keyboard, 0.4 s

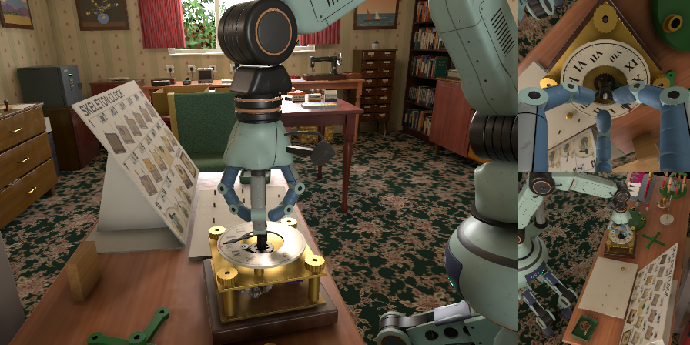R -2 239 463, 0 100 0, -89 0 -46, 25, tips 0 -21 132, 18 10 133, -18 10 132. Base. Camera 360, -1 33 94, 100 2 0

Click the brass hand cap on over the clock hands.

> a31 r14 w72 e2
